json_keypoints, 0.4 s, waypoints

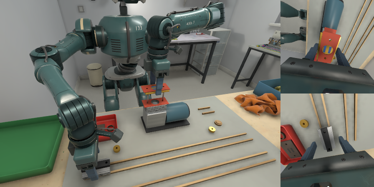R 616 -191 863, 0 2 -100, 100 -2 0, 74. L 452 53 1009, 0 0 -100, 100 1 0, 57. Base. Camera 869 -106 1279, -81 19 -56, 23 97 0
{"right": {"points": [616.1, -192.6, 983.1, 568.7, -189.9, 863.2, 663.1, -191.6, 863.0]}, "left": {"points": [451.5, 52.6, 1128.9, 490.4, 53.3, 1008.9, 413.0, 52.9, 1008.8]}, "base": [0.0, 0.0, 0.000]}

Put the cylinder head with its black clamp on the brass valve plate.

{"right": {"points": [616.3, -193.5, 956.9, 569.1, -190.7, 836.9, 663.5, -192.4, 836.9]}, "left": {"points": [451.5, 57.0, 1116.2, 484.5, 58.0, 996.2, 419.0, 57.6, 996.1]}, "base": [-0.1, -0.1, 0.000]}
